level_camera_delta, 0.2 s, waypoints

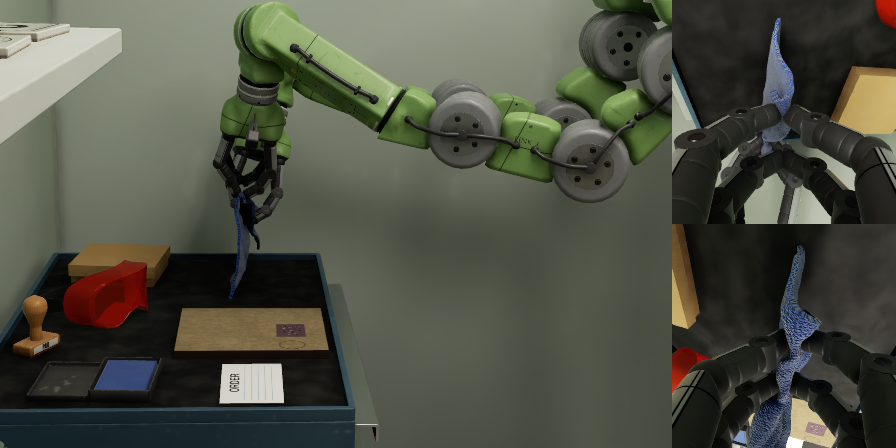R -134 408 1733, -18 92 -34, 96 24 14, 0, tips 18 0 146, 18 16 147, -18 8 148, -18 -9 148. L -135 339 1633, -16 93 33, -99 -15 -7, 1, tips 18 7 147, 18 -10 148, -18 -5 147, -18 5 147. Camera 518, 1 24 97, 100 -2 0

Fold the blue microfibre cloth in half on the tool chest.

R511512499500500499499t500525483i500463478m500461473r500540473 L515515499500500497499t500473484i500540474m500536474r500464474
